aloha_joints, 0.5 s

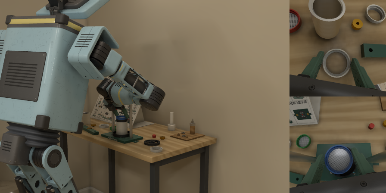R joints 67 25 -81 116 15 -95 -95, 454 -71 126, 61 -3 -79, -6 -100 0, 58. L joints 91 59 -119 94 -130 11 30, 505 319 24, 50 -36 -79, -58 -82 0, 59. Torso joints 472. Base. Camera -1219 -1277 570, 83 53 -16, 54 -84 0
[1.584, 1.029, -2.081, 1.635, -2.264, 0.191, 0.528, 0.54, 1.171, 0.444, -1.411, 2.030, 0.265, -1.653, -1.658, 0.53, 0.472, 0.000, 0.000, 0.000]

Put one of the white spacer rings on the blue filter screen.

[1.590, 1.034, -2.079, 1.646, -2.262, 0.200, 0.527, 0.45, 1.170, 0.445, -1.411, 2.043, 0.265, -1.664, -1.655, 0.66, 0.472, 0.000, 0.000, 0.000]
